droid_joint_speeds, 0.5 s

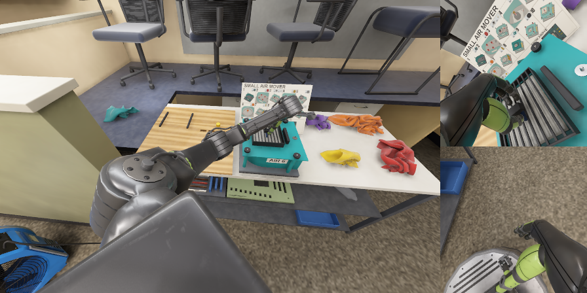R joints -31 14 0 63 85 -17 0, 141 -260 500, 16 70 -69, 54 -65 -53, 96, tips 15 -12 123, 21 106 124, 4 106 125, -13 107 122, -28 104 102. L joints 54 24 -33 69 5 -95 51, 626 347 942, -10 13 -99, -73 -69 -1, 26, tips 14 -25 124, 23 -66 125, 2 -66 125, -10 -42 58, -22 -41 52. Torso joints 455. Base. Head 50 47. Camera 72 62 1424, 44 53 -73, 77 -64 0

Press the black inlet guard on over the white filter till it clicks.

[0.00, 0.00, 0.00, 0.00, 0.00, 0.00, 0.00, 0.00, 0.000, 0.000, 0.000, 0.000, 0.000, 0.000, 0.000, 0.000, 0.000, 0.000, 0.000, 0.000, 0.000, 0.000, 0.000, 0.03, 0.05, 0.03, 0.06, 0.01, -0.04, -0.04, 0.62, -0.001, 0.009, 0.002, 0.002, -0.013, 0.002, 0.005, -0.013, 0.000, 0.000, 0.005, 0.011, 0.000, 0.000, 0.009, 0.000, 0.000, 0.000, 0.000, 0.00, 0.00]
